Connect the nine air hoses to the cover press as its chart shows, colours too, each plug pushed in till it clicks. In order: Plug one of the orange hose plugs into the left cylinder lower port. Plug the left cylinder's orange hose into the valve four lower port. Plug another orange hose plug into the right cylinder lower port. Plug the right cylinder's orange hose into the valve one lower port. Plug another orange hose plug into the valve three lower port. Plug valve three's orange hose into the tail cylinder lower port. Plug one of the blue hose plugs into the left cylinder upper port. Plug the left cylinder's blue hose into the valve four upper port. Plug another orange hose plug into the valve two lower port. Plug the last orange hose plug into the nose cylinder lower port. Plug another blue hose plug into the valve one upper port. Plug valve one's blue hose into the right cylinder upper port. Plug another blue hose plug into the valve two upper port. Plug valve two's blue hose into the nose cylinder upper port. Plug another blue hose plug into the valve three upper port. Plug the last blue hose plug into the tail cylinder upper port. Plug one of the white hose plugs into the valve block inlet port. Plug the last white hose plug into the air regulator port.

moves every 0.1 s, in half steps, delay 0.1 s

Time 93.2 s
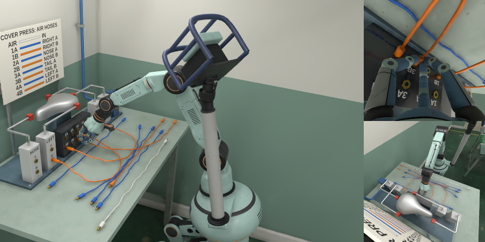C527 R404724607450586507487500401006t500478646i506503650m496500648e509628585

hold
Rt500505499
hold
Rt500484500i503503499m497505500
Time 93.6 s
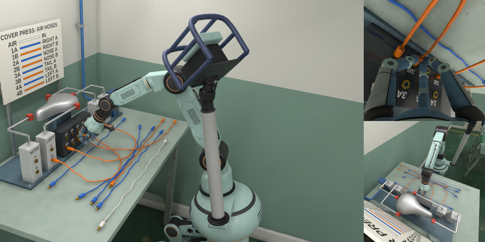C527 R404724607450586506487500401006t500478646i506503650m496499648e509628585

Rt500486498
R502504500t500488496i502502498m497505499
Rt500494499i499500497m499502499
Rt500499502i498499498
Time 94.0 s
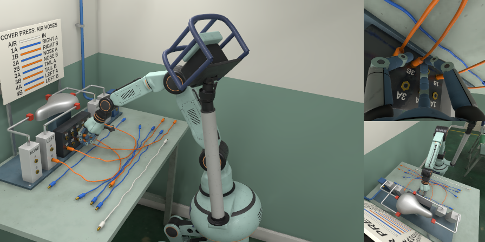C527 R404724607451587506487500401019t500465643i509505648m493504647e509628585

Rt500501503
hold
Rt500502501
hold
hold
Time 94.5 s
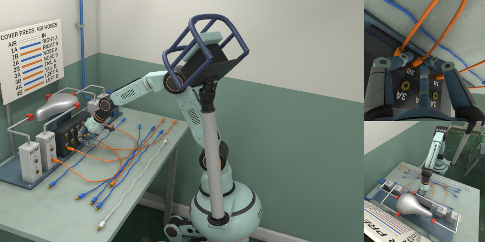C527 R404724607451587506487500401018t500466647i508504647m493504647e509628585

hold
R503500496t500505500i496498500m504498500
R505502495
R509502497t500505500
R510502500t500505500m503499499
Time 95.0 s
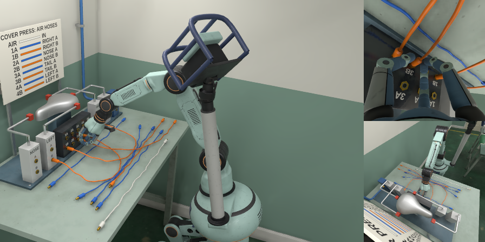C527 R405725606451587506487500401014t500470647i507503648m494503648e510627585

R508500499t500505500
R506500499t500505500
Rt500506500
R500500502t500505500
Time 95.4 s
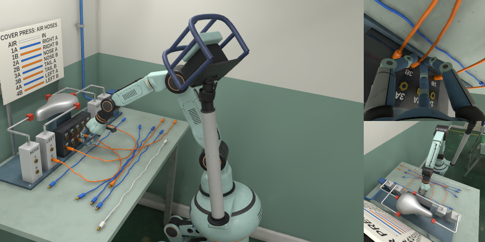C527 R406725606451587506487500401010t500476647i507503648m494502648e511627585

R500500502t500505500
Rt500506500
R496498501t500505498i491496495m509496495
R491498503t500506497i488494494m511495494
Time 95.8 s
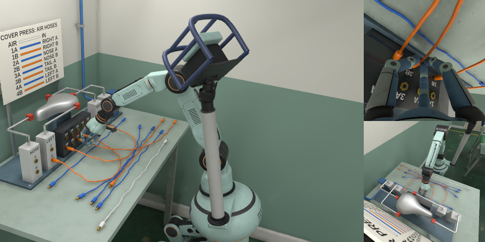C527 R406725606451587506487500401006t500482647i507503648m494502648e511627585

R487498504m511494494
R483498505
R474498508
R468500511
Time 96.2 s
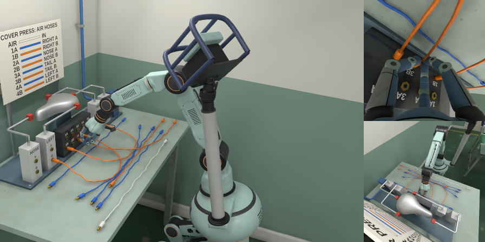C527 R405724607452587506487500401003t500483645i507502649m496503647e510627585

R468500509
R470502507
hold
hold
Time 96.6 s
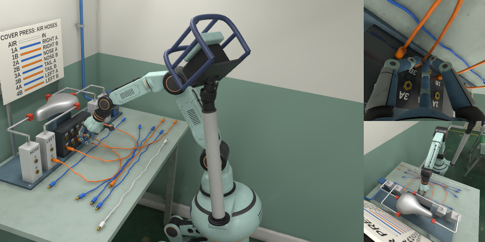C527 R403724608452587506487500401006t500483645i510502650m500505646e508629586

hold
Rt500507498i482494491m505492496
Ri481493490m506491495
R494506499t500508497i479492489m507490494
R503506496t500509497i478492488m508490493
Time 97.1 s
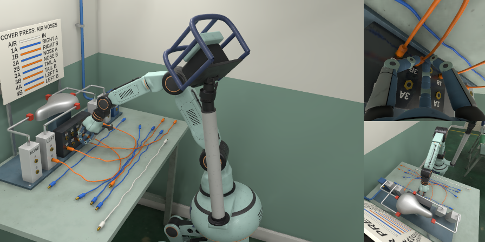C527 R402723608451587506487500401007t500481646i511502650m501505645e507629586

R509506495t500510496i478491487m510489492
R513504494t500509497i480493489m508491494
R513504494t500506498i485495492m505493496
Rt500507498
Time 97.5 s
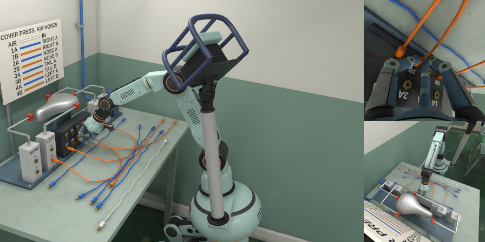C527 R404724607450587507487500401005t500481646i509501649m499503646e509628585

hold
Rm509495495
Rt500499500i493500496m503498498
Rt500485499i500503498m497502499
Rt500489497
Rt500489496
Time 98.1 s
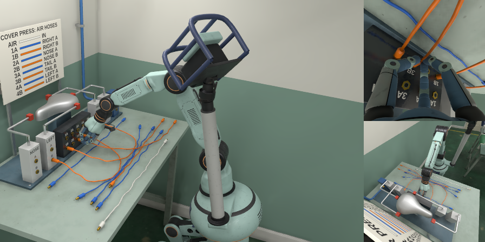C527 R405724607451587506487500401006t500479646i507502648m495502647e510627585

Rt500491500
Rt500494502
Rt500497503
hold
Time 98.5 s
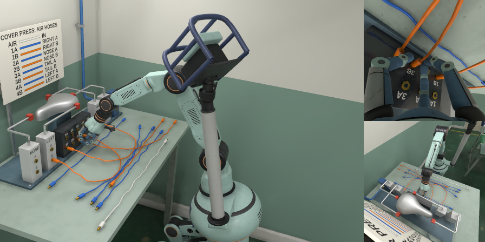C527 R404724607451587506487500401018t500465645i508503647m493504646e510627585

Rt500501501
hold
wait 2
R505492497
R511482494
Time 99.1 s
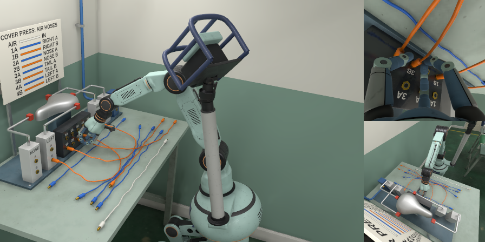C527 R405724607451587506487500401018t500466646i508503647m493504646e510627585

R526474502500502500500
R544472513500506500500
R560474532500518498500
R568480546501530496500
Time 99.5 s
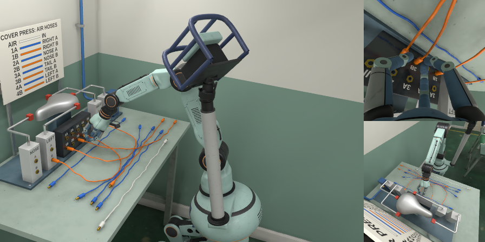C527 R412718608451587508483500401018t500466646i508503647m493504646e516624584

R570486554501536496500
R572490558501536496500
R571492560501536496500
R569494562501538496500
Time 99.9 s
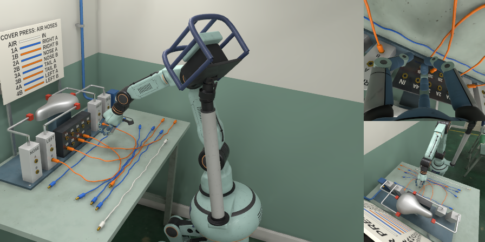C527 R428715621457588520459500409018t500466646i508503647m493504646e526619582

R567496564501538496500
R567498564499538496500
R567500564499536496500
R567500564501536496500
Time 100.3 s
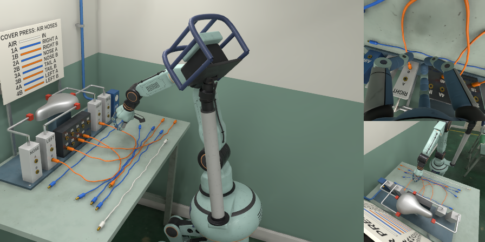C527 R442715635466589530435501424018t500466646i508503647m493504646e531617581

R564500565501538496500
R564500565499538496500
R566502566499536496500
R566502566499536496500
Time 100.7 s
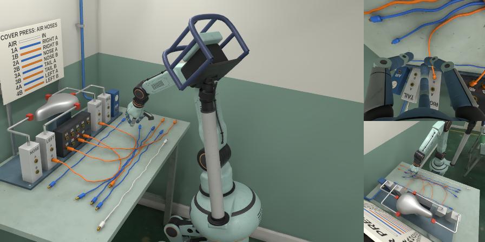C527 R457715650477590537417502445018t500466646i508503647m493504646e533617581

R564502565498538498500
R562504565498536498500
R562504565498536498500
R562506565499536496500
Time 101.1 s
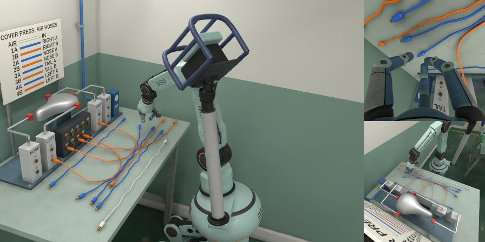C527 R472716665490591540405502470018t500466646i508503647m493504646e532618583

R562506565499536496500
R564506565498536498500
R564506567498538498500
R564510565498538498500
